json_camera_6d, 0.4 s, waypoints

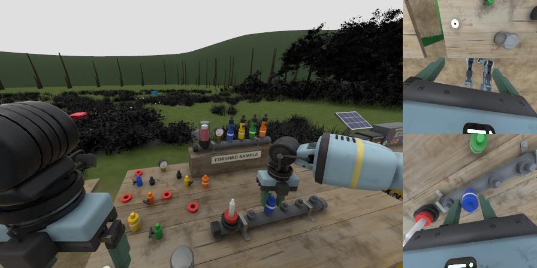R 245 241 474, 0 93 38, 100 1 -2, 42. L -180 200 208, 0 93 37, 100 0 0, 110. Base. Camera 498, 0 -93 -37
{"right": {"position": [0.245, 0.241, 0.474], "rotation": [0.024, -0.379, 0.925, 1.000, 0.006, -0.024], "gripper": 0.042}, "left": {"position": [-0.180, 0.200, 0.208], "rotation": [-0.001, -0.370, 0.929, 1.000, -0.002, 0.000], "gripper": 0.110}, "base": [0.000, 0.000, 0.000]}

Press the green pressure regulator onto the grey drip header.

{"right": {"position": [0.246, 0.234, 0.472], "rotation": [0.025, -0.374, 0.927, 1.000, 0.005, -0.025], "gripper": 0.045}, "left": {"position": [-0.181, 0.201, 0.208], "rotation": [-0.001, -0.370, 0.929, 1.000, -0.002, 0.000], "gripper": 0.110}, "base": [0.000, 0.000, 0.000]}
